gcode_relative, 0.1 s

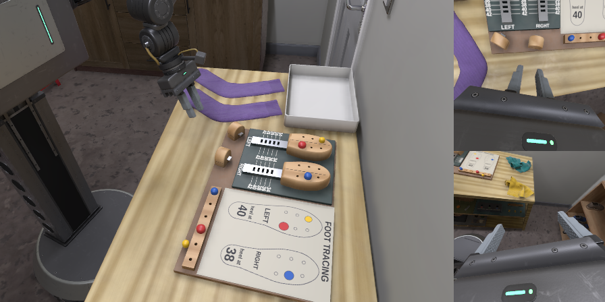R 214 -588 1177, 80 13 -58, 39 -85 34, 110. L 498 169 974, 41 -2 -91, -5 -100 0, 27. Base. Camera 943 -450 1558, -35 62 -70, 88 47 -3

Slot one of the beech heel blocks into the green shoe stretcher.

M100 (base) -15.3 -0.2 2.2
